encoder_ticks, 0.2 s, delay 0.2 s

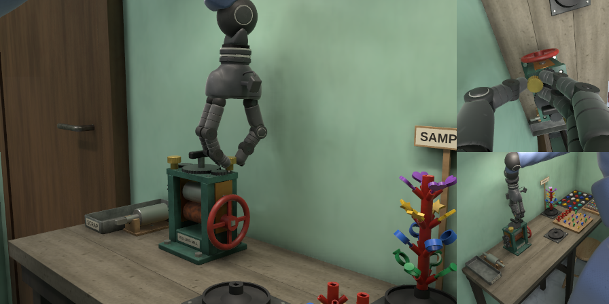R joints 132 20 -119 100 -70 39 -6, 740 -48 1016, -4 2 -100, -99 14 5, 16, tips 0 -19 175, 15 19 177, -15 19 177. Torso joints 499. Camera 223 -845 1172, 53 83 -15, 84 -54 -1
3549,2279,691,3185,1251,2487,1979,16,0,-19,175,15,19,177,-15,19,177,499

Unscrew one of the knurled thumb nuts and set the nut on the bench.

3595,2239,624,3191,1308,2513,1482,0,0,-8,171,15,9,174,-15,10,174,499
